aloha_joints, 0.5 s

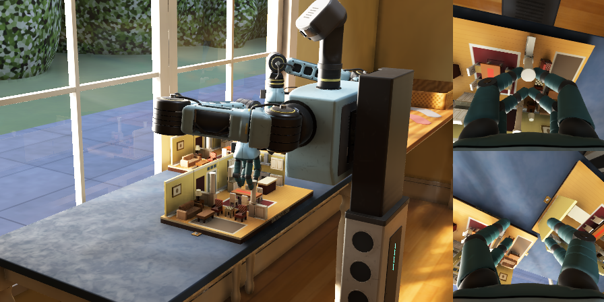R joints 86 81 -70 115 -84 104 94, 402 -361 200, 0 0 -100, -50 86 0, 57, tips 19 -36 131, 19 37 131, -19 36 131, -19 -36 131. L joints 95 26 -96 130 -89 84 -157, 282 29 106, -2 0 -100, -16 99 0, 9, tips 18 12 130, 19 -13 131, -19 -6 128, -19 6 128. Torso joints 646. Base. Camera -562 1486 671, 51 -82 -27, -84 -54 1
[1.652, 0.451, -1.679, 2.271, -1.548, 1.466, -2.733, 0.08, 0.018, 0.012, 0.130, 0.019, -0.013, 0.131, -0.019, -0.006, 0.128, -0.019, 0.006, 0.128, 1.495, 1.417, -1.227, 2.004, -1.468, 1.812, 1.641, 0.51, 0.019, -0.036, 0.131, 0.019, 0.037, 0.131, -0.019, 0.036, 0.131, -0.019, -0.036, 0.131, 0.646, 0.000, 0.000, 0.000]

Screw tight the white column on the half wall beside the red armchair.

[1.648, 0.442, -1.673, 2.262, -1.547, 1.468, -2.880, 0.00, 0.019, 0.004, 0.128, 0.018, 0.001, 0.125, -0.019, 0.000, 0.126, -0.019, 0.000, 0.126, 1.495, 1.418, -1.227, 2.005, -1.467, 1.812, 1.642, 0.51, 0.019, -0.036, 0.131, 0.019, 0.036, 0.131, -0.019, 0.037, 0.131, -0.019, -0.036, 0.131, 0.646, 0.000, 0.000, 0.000]
